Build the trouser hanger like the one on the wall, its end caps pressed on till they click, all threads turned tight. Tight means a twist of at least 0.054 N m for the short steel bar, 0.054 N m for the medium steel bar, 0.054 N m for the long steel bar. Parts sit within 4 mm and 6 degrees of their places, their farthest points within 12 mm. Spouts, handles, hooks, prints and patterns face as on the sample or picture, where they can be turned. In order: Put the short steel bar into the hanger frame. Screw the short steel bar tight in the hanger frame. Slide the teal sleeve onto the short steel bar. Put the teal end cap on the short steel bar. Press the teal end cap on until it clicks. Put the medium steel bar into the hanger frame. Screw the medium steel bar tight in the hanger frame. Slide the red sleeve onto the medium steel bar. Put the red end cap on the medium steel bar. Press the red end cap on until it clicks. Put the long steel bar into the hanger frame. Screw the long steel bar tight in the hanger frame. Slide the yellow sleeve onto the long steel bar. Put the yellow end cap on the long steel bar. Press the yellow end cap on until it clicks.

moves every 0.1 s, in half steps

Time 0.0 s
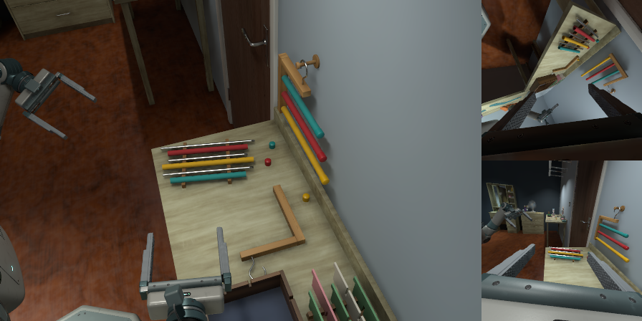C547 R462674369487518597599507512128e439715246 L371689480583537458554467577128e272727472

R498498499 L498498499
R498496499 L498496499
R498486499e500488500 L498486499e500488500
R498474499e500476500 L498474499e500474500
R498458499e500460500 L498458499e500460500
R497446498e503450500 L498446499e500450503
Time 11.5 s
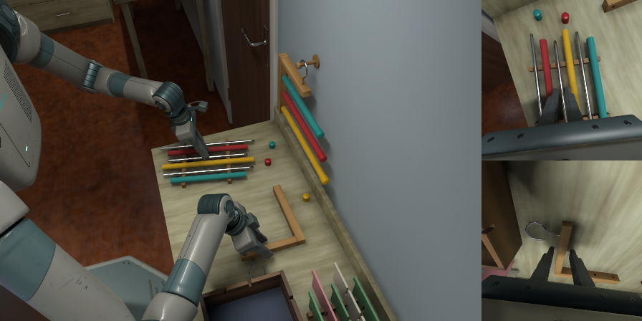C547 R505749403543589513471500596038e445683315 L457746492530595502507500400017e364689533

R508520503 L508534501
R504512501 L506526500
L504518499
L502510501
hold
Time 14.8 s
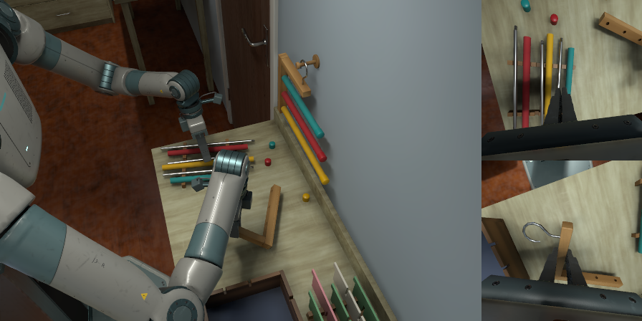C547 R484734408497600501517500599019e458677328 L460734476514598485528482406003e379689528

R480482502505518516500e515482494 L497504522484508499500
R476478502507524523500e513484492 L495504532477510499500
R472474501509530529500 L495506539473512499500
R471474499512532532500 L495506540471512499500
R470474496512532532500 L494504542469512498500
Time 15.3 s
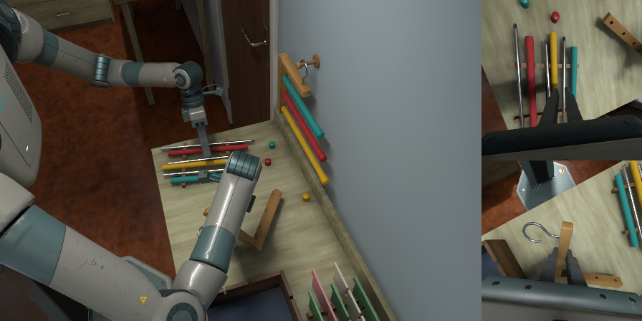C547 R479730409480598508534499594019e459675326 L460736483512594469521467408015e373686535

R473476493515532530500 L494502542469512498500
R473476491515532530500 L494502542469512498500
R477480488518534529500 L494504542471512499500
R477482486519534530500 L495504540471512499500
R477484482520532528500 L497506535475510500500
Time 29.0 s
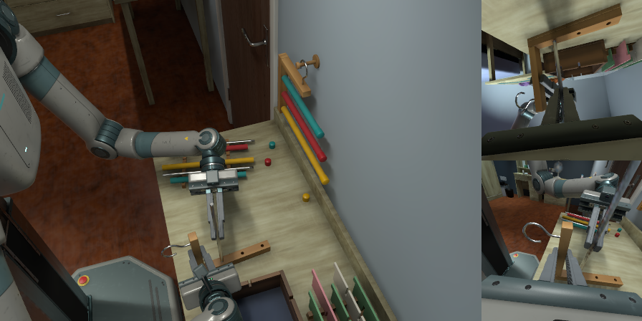C547 R459726389467545583593500537019e411685286 L474715391508530405600500508009e386706475

L497502501500512500500
L496502501500524500500
L496502501502532501500
L496502501503538499500
L496502501503540499500
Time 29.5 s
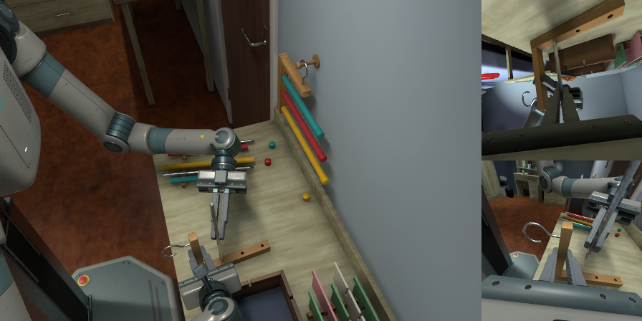C547 R459726389467544583593500537019e411685286 L474715391489530405599501489009e397701476

L496502501503534499500
L497502503501526498515
hold
L497498501501508498500
hold
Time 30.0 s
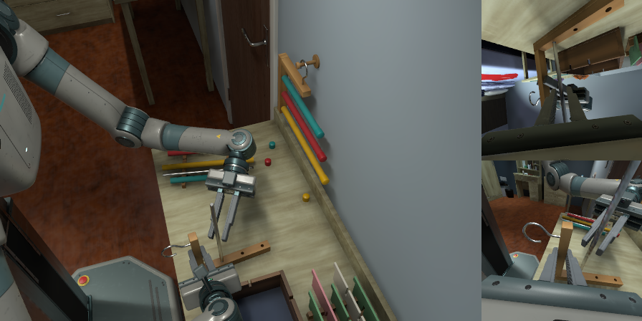C547 R459726389467544583593500537019e411685286 L474716391475530408597500474024e408695475

hold
L497494501504498499500
L499490502511496498500
L499484502521492494500e495502509
L499476502530492491500e498500512
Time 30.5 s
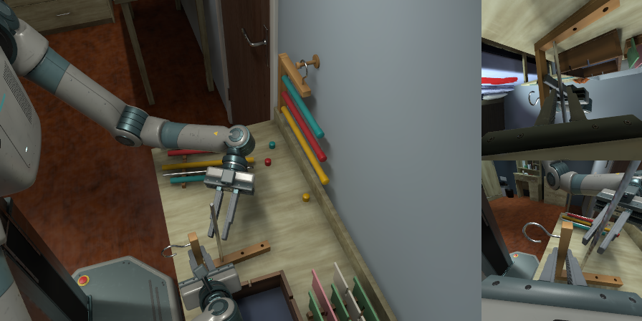C547 R459726389467544583593500537019e411685286 L474714391478538410597500476024e407695476

L497472501539490492500
L499468502543488491500
L499466504543488491500
L499464504543488491500
L499466504545488492500
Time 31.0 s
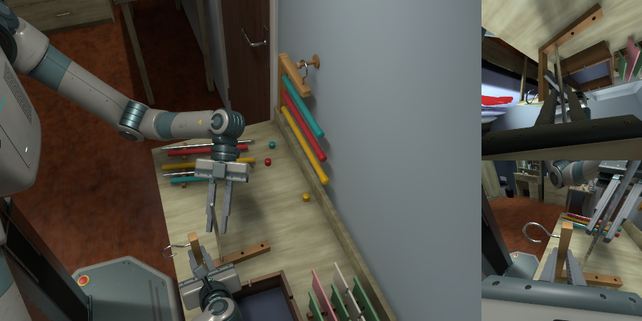C547 R459726389467544583593500537019e411685286 L474708392488565425599501485024e410693480

L499466502544488494500
L499466502544488494500
L499464504544488496500e561450489
L499464504546488496500e571436495
L498464506546488496500e579422497
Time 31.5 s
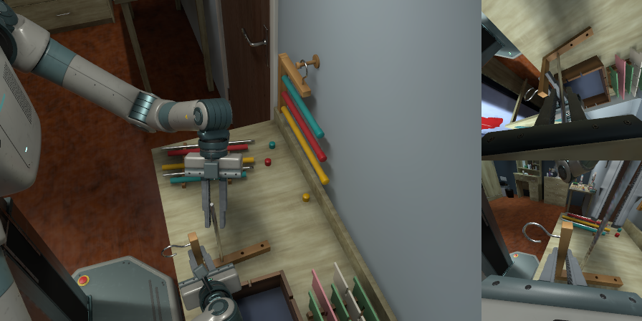C547 R459726389467544583593500537019e411685286 L474701392496586449600501494024e421684479

L499464504545488498500e584412495
L499464504545488498500e583406486
L499464504546488501500e582400477
L498464506546488501500e577396467
L498464506544488500500e570396461
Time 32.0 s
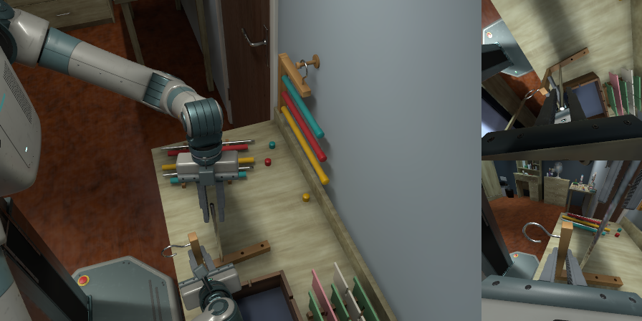C547 R459726389467544583593500537019e411685286 L474694392500598480600501503024e438665476

L497466508542488502500e560400459
L498472506534490501500e546416465
L496480505523494501500e531438472
L497488503513496500500e516464484
hold
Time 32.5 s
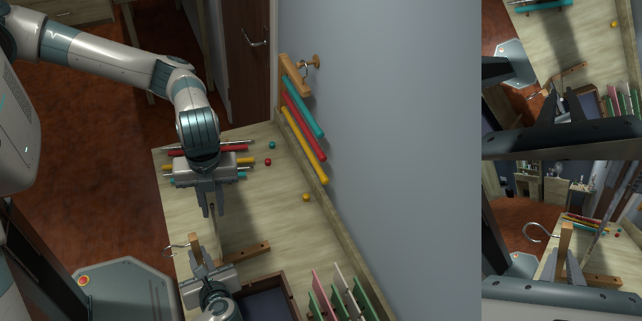C547 R459726389467544583593500537019e411685286 L474690393500600500600500509024e447649470

hold
hold
L497498501500500500476
hold
hold
hold
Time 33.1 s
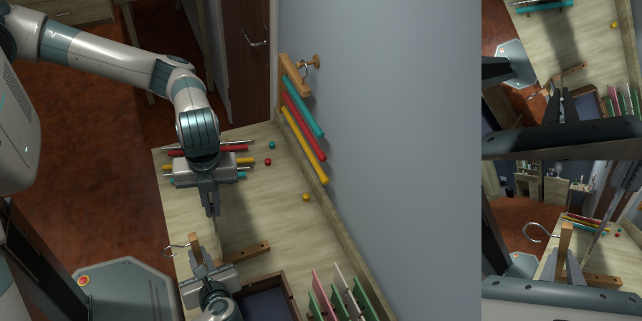C547 R459726389467544583593500537019e411685286 L474690393500600500600500509009e447648469

L497498501500504500500
L497498501500526500500e516462516
L497498501500554500500e530420529
L499498502500584500500e535398535
L499498502500608500500
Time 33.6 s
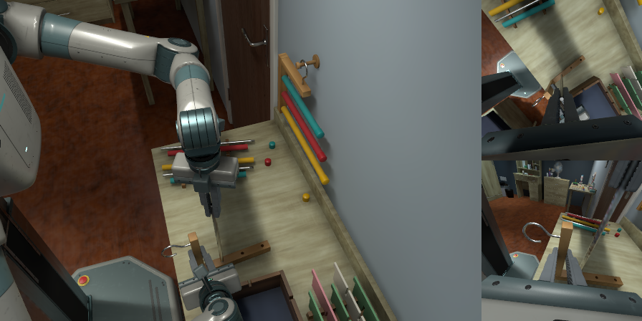C547 R459726389467544583593500537019e411685286 L474690393499600500597501476009e451639473

L499498504501622498500
L497498503501628498500
L497498501501628498500
L499498502501630498500
L499498502501630498500
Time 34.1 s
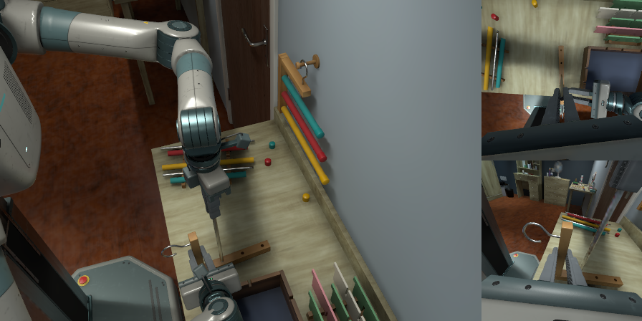C547 R459726389467545583593500537019e411685286 L474690393499600500540500408009e454629475

L499498502501630498500
L499498502501630498500
L499498502501630498500e504480501
L499498502499630497500
L499498502499626497500
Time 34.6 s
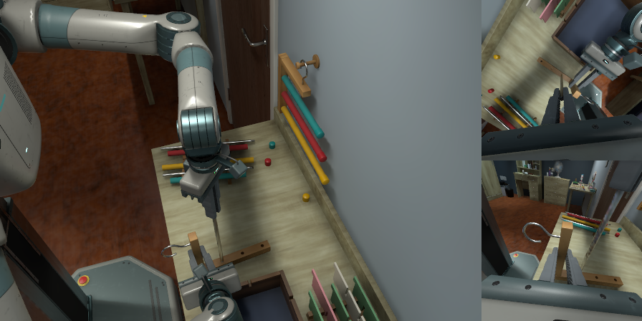C547 R459726389467545583593500537019e411685286 L474690393499600500449500414009e455624476

L499498502499612497500
L498498499499594497500
L500498500499566497500
L500498500499540497510
hold
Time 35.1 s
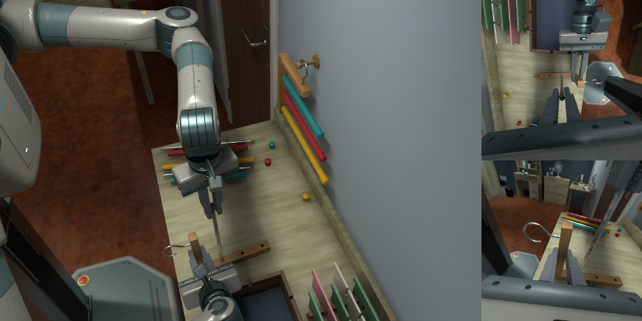C547 R459726389467545583593500537019e411685286 L474690393499600501412500453019e455621475

L497498501
hold
L495498503500496500500
L497498501500474500500
L497498501500444500500
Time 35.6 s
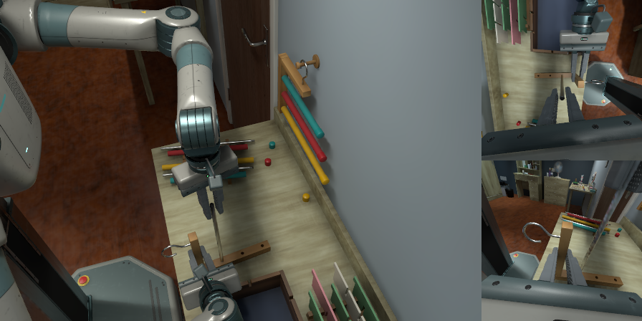C547 R459726389467545583593500537019e411685286 L474690393500600500415500448019e455621476

L497498501500408500500e497520497
L497498501498382499500
L497498501498368499500
L497498501501362498500
L497498501500360500500
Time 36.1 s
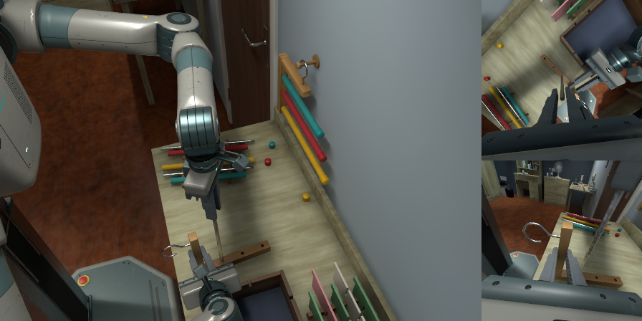C547 R459726389467545583593500537019e411685286 L474690393500600500485500401019e455624476

L496500501500360500500e494530492
L497500501500360500500
L497498501500360500500
L497498501500358500500
L497498501501358498500
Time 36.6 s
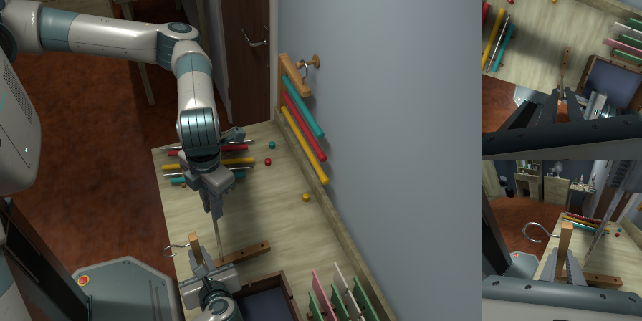C547 R459726389467545583593500537019e411685286 L474690393499600500569501428019e453630475

L497498501501358498500e492534493
L497498501501360498500
L497498501498360499500
L497498501498360499500
L497498503500358500500
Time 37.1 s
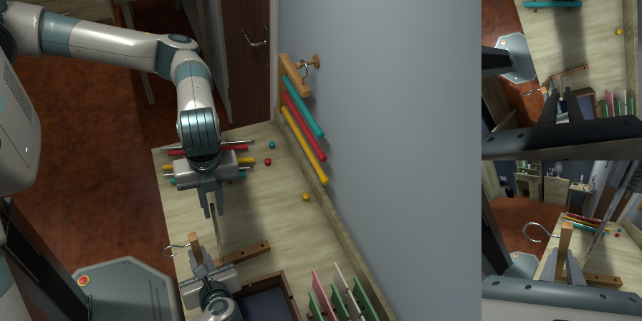C547 R459726389467545583593500537019e411685286 L474690393500600500598500521019e452637474

L496500501500358500500e488540485
L497498501501360498500
L497500501501360498500
L497498501501360498500e484544480
L497498501500360500500
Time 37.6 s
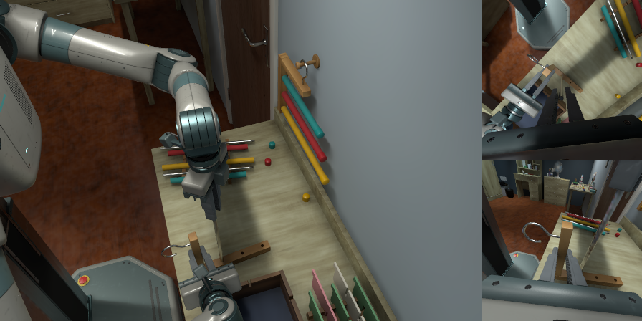C547 R459726389467545583593500537019e411685286 L474690393500600500533500594019e449645471

L496498501500364500500
L497498501500366500500e488526485
L497498501501370498500e491518489
L497498501501372498500e497506495
L497498501500370500500e497504495
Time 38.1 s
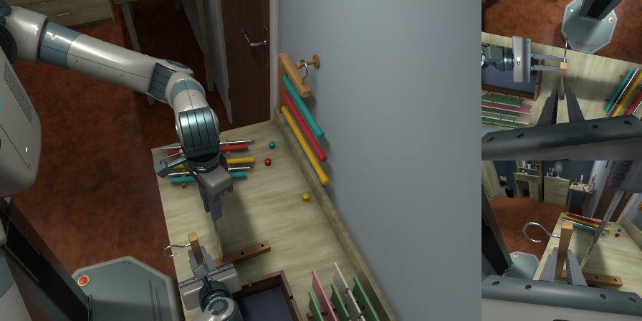C547 R459726389467545583593500537019e411685286 L474690393500600500441500581019e446651468

L497498501500366500500
L497498501500372500500e494510492
L497500501500388500500e505490504
L497498501500422500500e513474513
L499498504500456500500
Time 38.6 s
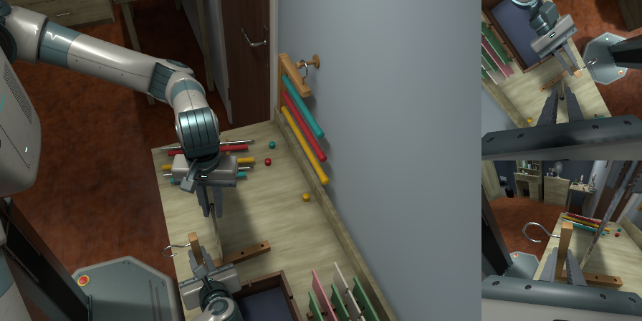C547 R459726389467545583593500537019e411685286 L474690393500600500400500506019e446651468

hold
hold
hold
L497498501500500500481
hold
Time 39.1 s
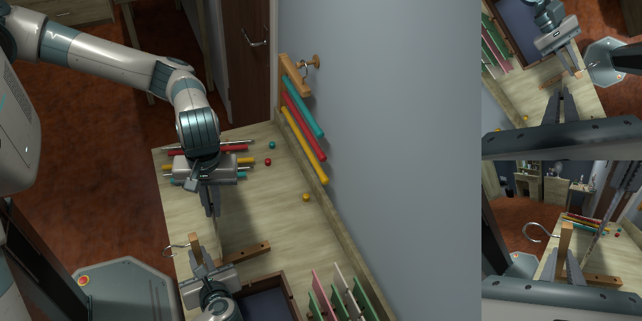C547 R459726389467544583593500537019e411685286 L474690393500600500400500501009e447650469

L497498501
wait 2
L497498501501518498500e511474510
L497498501501544498500e525436525
L497498501500578500500e536398536
L499498502500606500500e532402530
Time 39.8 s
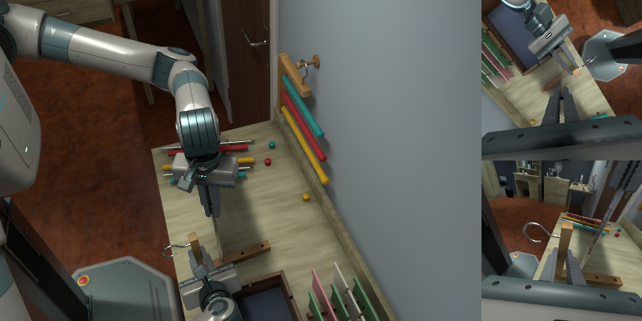C547 R459726389467544583593500537019e411685286 L474690393500600500402500522009e450642472

L499498504501626498500
L499498504501634498500
L497498501501638498500
L499498502501640498500
L497498501501640498500
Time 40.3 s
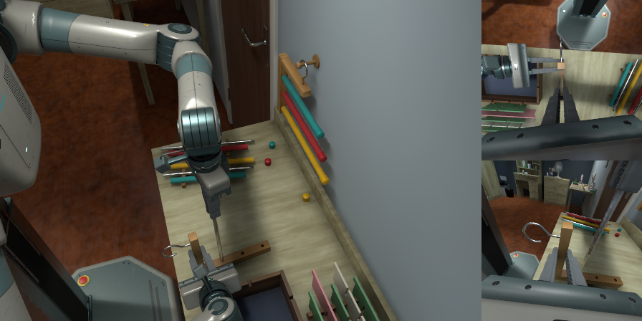C547 R459726389467545583593500537019e411685286 L474690393499600500461500592009e453630475

L497498501499640497500
L497498501499638497500
L499498502499640497500
L499498502499640497500
L499498502499640497500
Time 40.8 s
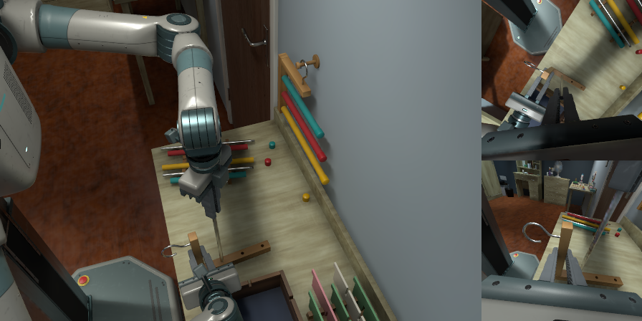C547 R459726389467545583593500537019e411685286 L474690393499600500549500587009e455624475

L497498501499638497500
L498498499498638499500
L499498502498640499500
L500498500498640499500
L499498502498640499500
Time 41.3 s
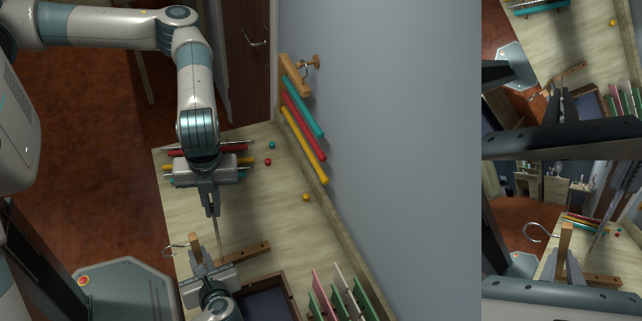C547 R459726389467545583593500537019e411685286 L474690393500600501600500495009e455619475

L499498502498640499500
L499498502499638502500
L499498502499638502500
L499498502499638502500
L499498502499640502500
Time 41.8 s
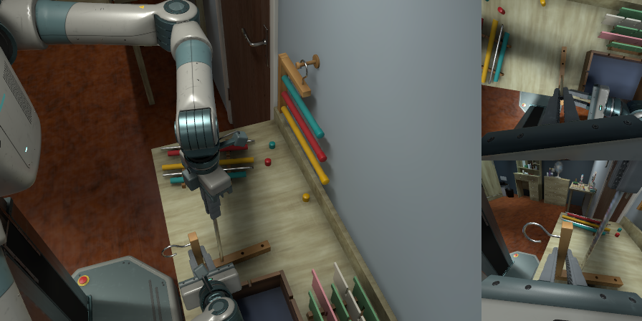C547 R460726389467545583593500537019e411685286 L474690393500600501549500413009e456616475

L499498502499640502500
L499498504499640502500
L499500504500640500500
L499500504500638500500
L499498502500628500500
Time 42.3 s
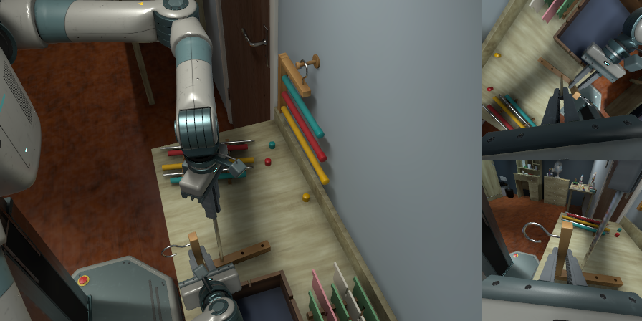C547 R460726389467544583593500537019e411685286 L474690393500600500461500408009e456614476

L499498502502610501500
L499498502502582501500
L499498502500552500510
L499498504501528498500
hold
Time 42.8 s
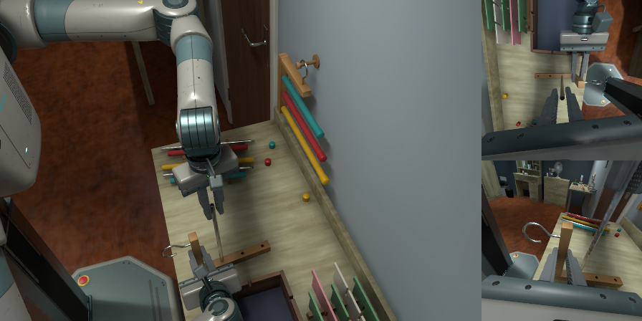C547 R460726389467544583593500537019e411685286 L474690393500600500412500452019e456613476

hold
hold
L496498501500482500500
L496498501500456500500
L496498501500422500500e499516497
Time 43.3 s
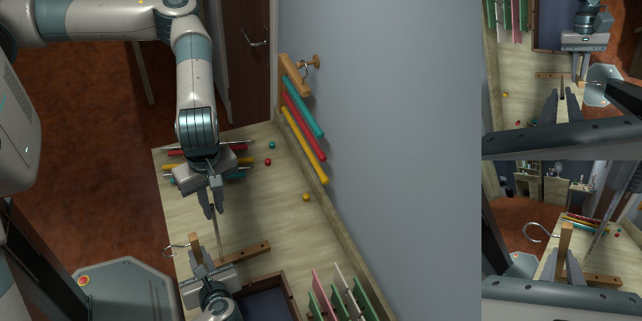C547 R459726389467545583593500537019e411685286 L474690393501600500416500446019e456612476

L497498501500392500500
L497498501500372500500
L497498501500364500500
L497500501498360499500
L497500501498360499500
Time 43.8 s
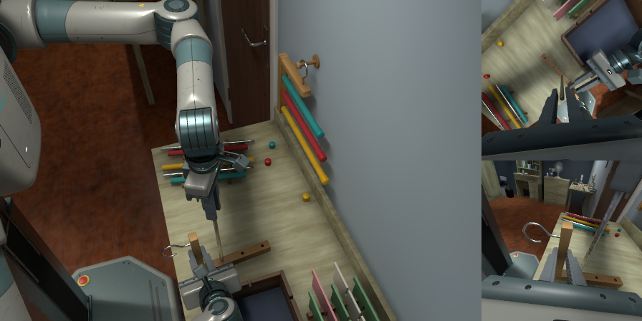C547 R459726389467545583593500537019e411685286 L474690393500600500487500401019e456615475

L497498501500358500500
L497498501500358500500
L497498501500358500500
L497498501500360500500
L497498501500360500500
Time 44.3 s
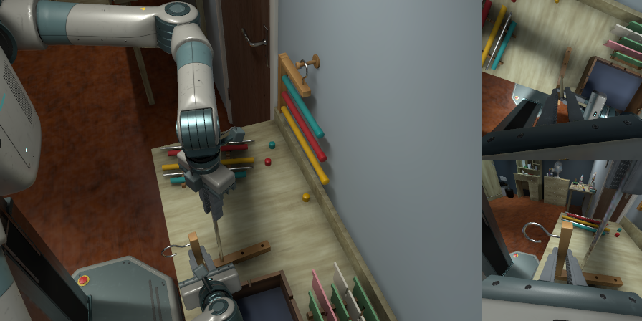C547 R459726389467544583593500537019e411685286 L474690393500600500578501438019e455618475

L497498501501360498500
L497498501499360497500
L497498501499360497500
L497498503498358499500
L497498503500358500500
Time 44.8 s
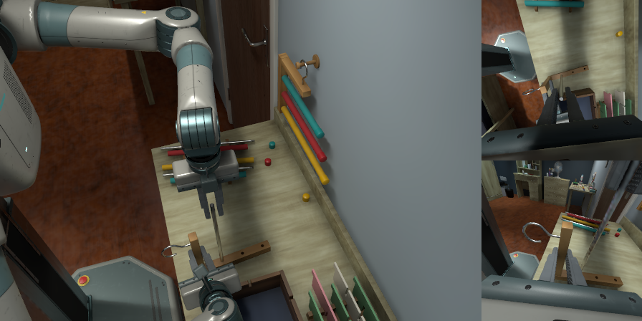C547 R459726389467545583593500537019e411685286 L474690393500600500594500534019e455621476

L497498501500358500500
L498498499500360500500
L497498501500360500500
L497498501500360500500e495530496
L497498501501358498500
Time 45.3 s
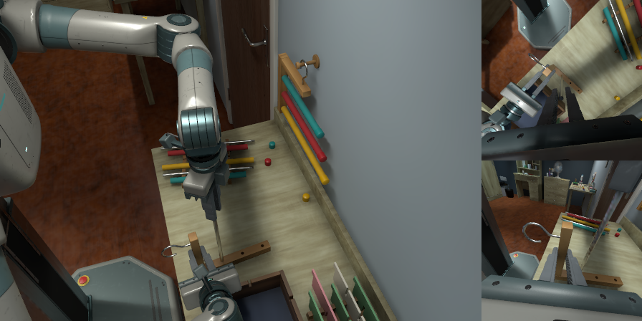C547 R459726389467545583593500537019e411685286 L474690393499600500520501598019e454626476

L497500501501358498500
L496498501501360498500
L496498501500360500500
L497498501500360500500
L497498501500358500500
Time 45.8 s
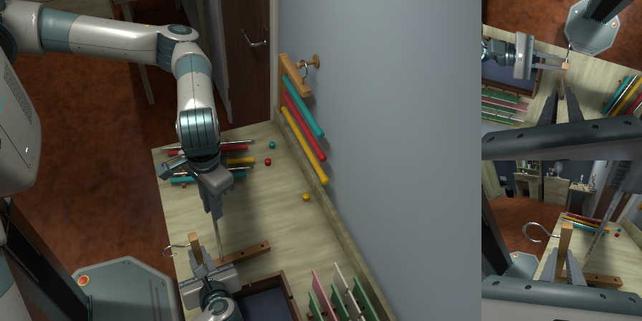C547 R459726389467545583593500537019e411685286 L474690393500600500427500568019e453632475

L497498501500370500500
L497498501500388500500
L497500501500422500500
L497498501501456498500
hold
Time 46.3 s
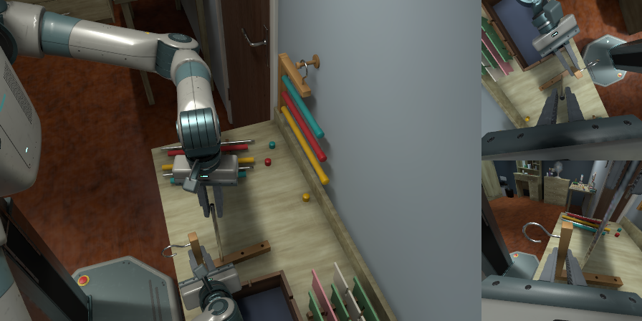C547 R459726389467545583593500537019e411685286 L474690393500600500400500502019e452636474

hold
hold
hold
L497498501500500500481
hold
hold
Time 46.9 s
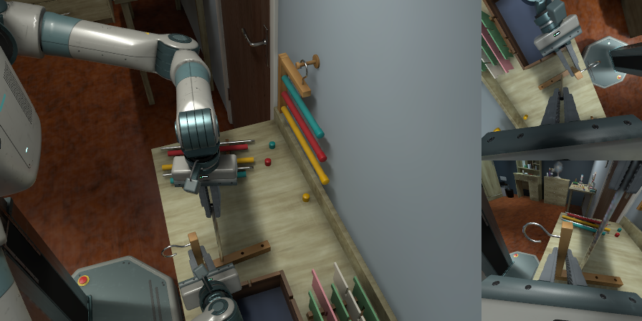C547 R459726389467545583593500537019e411685286 L474690393500600500400500500009e452637474

hold
L499498502500506500500
L497498501500530500500
L497498501500560500500
L497498501498594499500
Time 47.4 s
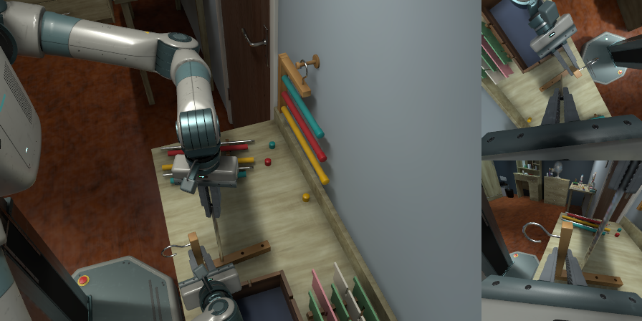C547 R459726389467544583593500537019e411685286 L474690393500600500401500514009e452635474

L497498503498620499500
L497498501500634500500
L497498501500640500500
L499498502500642500500
L497498501500642500500
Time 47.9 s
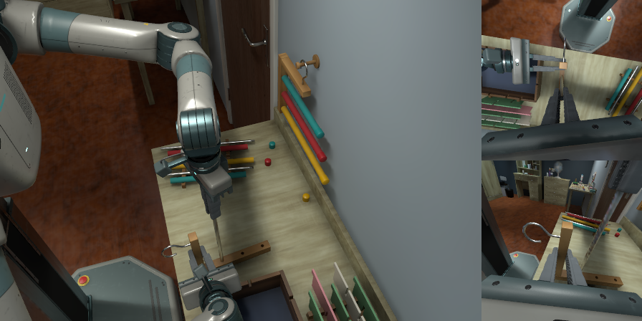C547 R459726389467545583593500537019e411685286 L474690393499600500452500588009e454629475

L497498501500642500500
L497498501500640500500
L497498501500642500500
L499498502500642500500
L497498501500642500500
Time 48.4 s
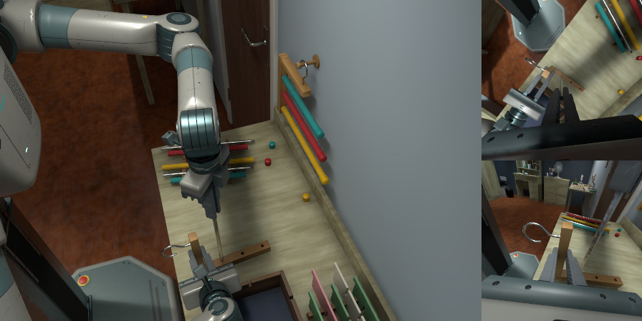C547 R459726389467545583593500537019e411685286 L474690393499600500551500586009e455624475

L497498503500642500500e502488501
L497498503500642500500
L499498504500642500500
L499498502500640500500
L499498502500640500500
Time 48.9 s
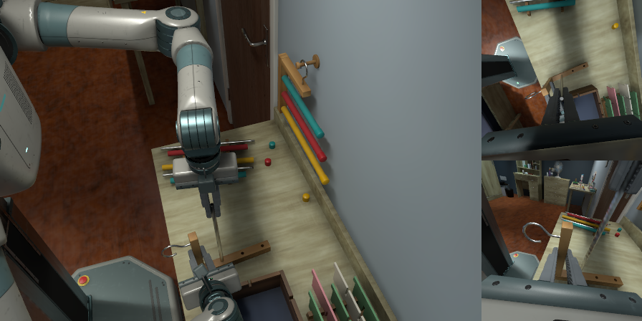C547 R459726389467545583593500537019e411685286 L474690393500600500600500501009e455620476

L499498502500642500500
L499498502500642500500
L499498502500642500500
L499500502500642500500
L499500502500642500500
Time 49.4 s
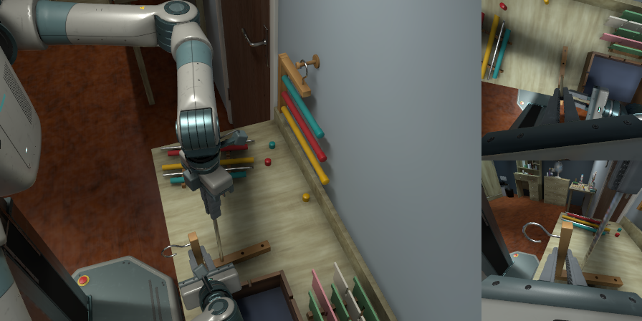C547 R459726389467545583593500537019e411685286 L474690393500600500553500415009e456617476

L499500502500642500500
L499500502500642500500
L499500502500640500500
L499500502500640500500
L499500502500638500500
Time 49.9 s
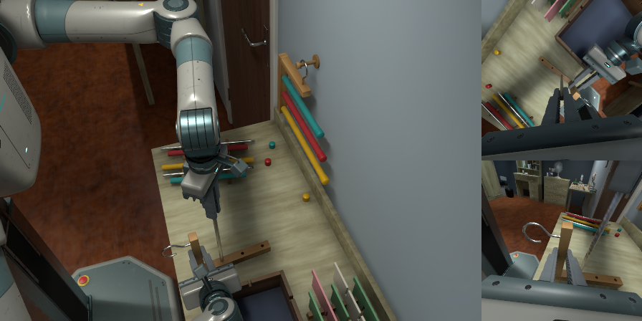C547 R459726389467545583593500537019e411685286 L474690393500600500455500411009e456614475

L499500502501622498500
L499498502501600498500
L499498502501568498500
L499498502501540498510
hold
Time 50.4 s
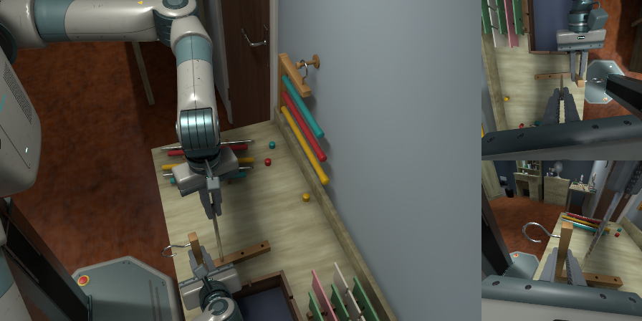C547 R459726389467545583593500537019e411685286 L474690393500600500409500458019e456613475

hold
L496498501500502500500
L496498501500496500500
L496498501500470500500
L497500501498440499500
